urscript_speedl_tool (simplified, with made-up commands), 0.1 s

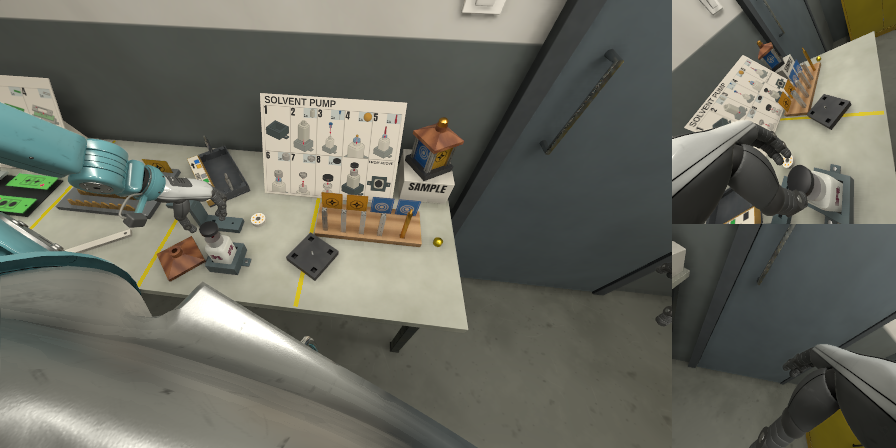R 603 475 187, 0 100 0, 63 0 78, 96, tips 15 -12 123, 24 105 124, 6 106 125. L -295 496 369, -7 100 -6, -73 -9 -68, 49, tips 15 -15 125, 24 -79 126, 7 -79 125. Base. Camera 678, 0 81 59, 100 0 0

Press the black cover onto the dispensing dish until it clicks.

right: speedl(in_tool([0.000, 0.000, 0.000, 0.00, 0.00, 0.00]), a=5)
right: rq_move(0)
right: set_thumb([0.000, 0.000, 0.000])
right: set_index([0.000, 0.000, 0.000])
right: set_middle([0.000, 0.000, 0.000])
left: speedl(in_tool([0.000, -0.003, -0.008, 0.00, 0.00, 0.00]), a=5)
left: rq_move(126)
left: set_thumb([0.000, 0.000, 0.000])
left: set_index([0.000, 0.000, 0.000])
left: set_middle([0.000, 0.000, 0.000])
set_base([0.000, 0.000, 0.00])
